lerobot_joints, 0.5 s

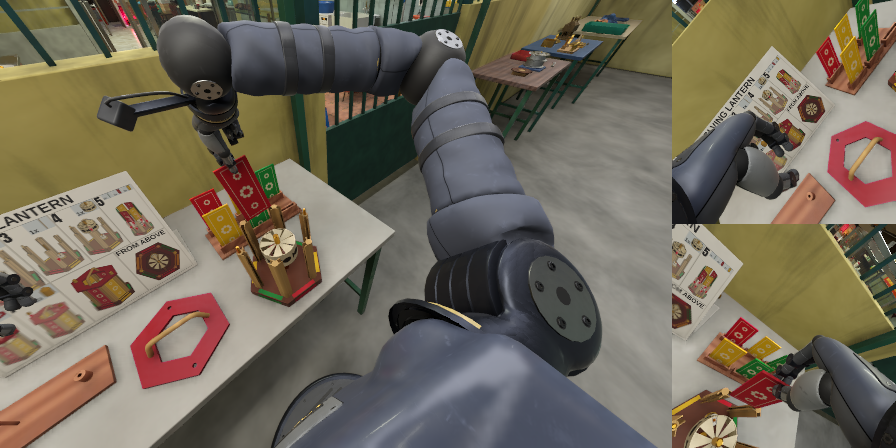R joints 114 40 -93 111 73 -90 70, 536 -149 336, 2 -12 -99, 100 -4 2, 0, tips 15 40 125, 24 54 126, 7 55 126, -10 43 56, -22 42 51. L joints 100 65 -85 121 78 -70 40, 500 220 272, -1 0 -100, -94 34 0, 24, tips 15 -27 124, 23 -66 126, 6 -66 125, -10 -40 66, -22 -39 59. Torso joints 646. Base. Camera 109 -52 595, 49 -44 -75, -66 -75 0
{"right_j1.pos": 113.9, "right_j2.pos": 40.1, "right_j3.pos": -92.6, "right_j4.pos": 111.2, "right_j5.pos": 73.2, "right_j6.pos": -89.6, "right_j7.pos": 70.0, "right_grip.pos": 0, "right_thumb_x.pos": 15.2, "right_thumb_y.pos": 39.6, "right_thumb_z.pos": 124.8, "right_index_x.pos": 23.6, "right_index_y.pos": 53.8, "right_index_z.pos": 126.3, "right_middle_x.pos": 6.7, "right_middle_y.pos": 54.6, "right_middle_z.pos": 125.5, "right_ring_x.pos": -9.9, "right_ring_y.pos": 43.1, "right_ring_z.pos": 55.8, "right_little_x.pos": -21.7, "right_little_y.pos": 41.7, "right_little_z.pos": 50.5, "left_j1.pos": 99.6, "left_j2.pos": 65.0, "left_j3.pos": -85.4, "left_j4.pos": 121.0, "left_j5.pos": 77.9, "left_j6.pos": -69.8, "left_j7.pos": 39.5, "left_grip.pos": 25, "left_thumb_x.pos": 15.4, "left_thumb_y.pos": -27.0, "left_thumb_z.pos": 124.4, "left_index_x.pos": 23.4, "left_index_y.pos": -66.5, "left_index_z.pos": 125.6, "left_middle_x.pos": 6.0, "left_middle_y.pos": -66.3, "left_middle_z.pos": 125.2, "left_ring_x.pos": -9.6, "left_ring_y.pos": -40.4, "left_ring_z.pos": 66.2, "left_little_x.pos": -21.6, "left_little_y.pos": -39.0, "left_little_z.pos": 59.3, "t1.pos": 646.3, "forward.pos": 0.0, "left.pos": 0.0, "turn_left.pos": 0.0}

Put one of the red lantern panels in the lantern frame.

{"right_j1.pos": 112.5, "right_j2.pos": 39.8, "right_j3.pos": -93.2, "right_j4.pos": 112.0, "right_j5.pos": 71.7, "right_j6.pos": -89.1, "right_j7.pos": 71.4, "right_grip.pos": 0, "right_thumb_x.pos": 17.0, "right_thumb_y.pos": 51.6, "right_thumb_z.pos": 120.8, "right_index_x.pos": 22.6, "right_index_y.pos": 48.1, "right_index_z.pos": 123.9, "right_middle_x.pos": 6.1, "right_middle_y.pos": 50.3, "right_middle_z.pos": 123.1, "right_ring_x.pos": -10.0, "right_ring_y.pos": 43.3, "right_ring_z.pos": 55.6, "right_little_x.pos": -21.3, "right_little_y.pos": 41.7, "right_little_z.pos": 50.5, "left_j1.pos": 99.6, "left_j2.pos": 65.0, "left_j3.pos": -85.4, "left_j4.pos": 121.0, "left_j5.pos": 77.9, "left_j6.pos": -69.8, "left_j7.pos": 39.5, "left_grip.pos": 25, "left_thumb_x.pos": 15.4, "left_thumb_y.pos": -27.1, "left_thumb_z.pos": 124.4, "left_index_x.pos": 23.3, "left_index_y.pos": -67.4, "left_index_z.pos": 125.7, "left_middle_x.pos": 6.0, "left_middle_y.pos": -66.4, "left_middle_z.pos": 125.2, "left_ring_x.pos": -9.6, "left_ring_y.pos": -40.4, "left_ring_z.pos": 66.3, "left_little_x.pos": -21.4, "left_little_y.pos": -39.2, "left_little_z.pos": 58.6, "t1.pos": 646.3, "forward.pos": 0.0, "left.pos": 0.0, "turn_left.pos": 0.0}
